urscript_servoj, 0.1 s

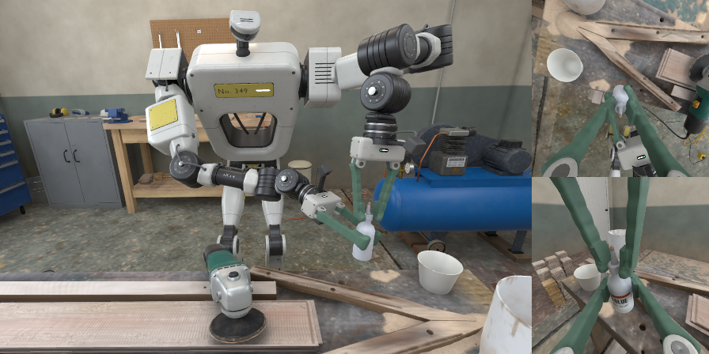R joints 76 -13 -76 67 21 -33 26, 675 303 105, 77 60 -24, 64 -75 17, 32. L joints -42 140 76 91 -76 7 151, 663 302 159, 15 -9 -99, 14 -98 11, 20. Torso joints 340. Camera 1194 97 431, -94 -2 -33, -2 100 -2
servoj([1.3271, -0.2345, -1.3326, 1.1714, 0.3684, -0.5787, 0.4458]) # right
rq_move(190) # right
servoj([-0.7348, 2.4520, 1.3270, 1.5865, -1.3191, 0.1228, 2.6286]) # left
rq_move(214) # left
set_torso([0.340])

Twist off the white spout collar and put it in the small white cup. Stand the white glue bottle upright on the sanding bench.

servoj([1.3481, -0.2398, -1.3755, 1.1597, 0.4051, -0.5947, 0.4741]) # right
rq_move(214) # right
servoj([-0.6921, 2.4571, 1.2631, 1.5973, -1.2789, 0.1532, 2.7859]) # left
rq_move(237) # left
